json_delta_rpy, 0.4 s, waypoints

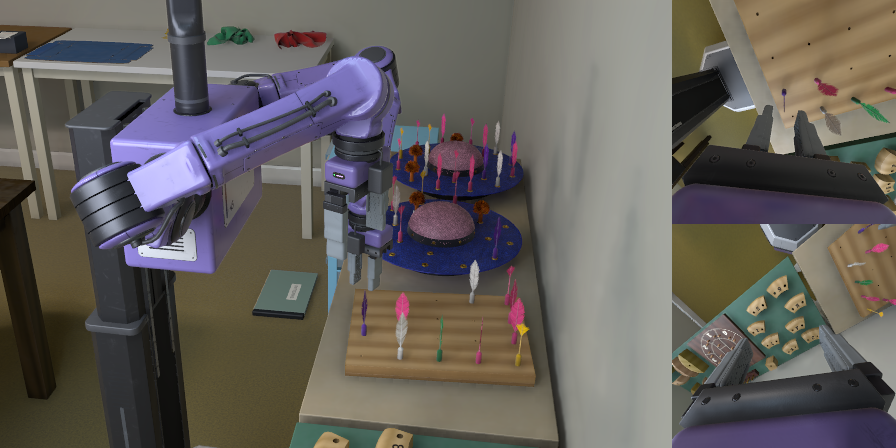R 403 -332 439, 0 0 -100, 39 92 0, 94. L 368 17 156, 1 0 -100, 91 -41 0, 32. Base. Camera 546 -1324 965, -15 88 -45, 98 17 0

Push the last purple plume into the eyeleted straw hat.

{"right": {"position": {"x": 0.0, "y": 0.1, "z": -0.1}}, "left": {"position": {"x": 0.4, "y": 0.5, "z": -81.6}, "rotation": {"roll": -0.1, "pitch": 0.0, "yaw": 0.0}}}
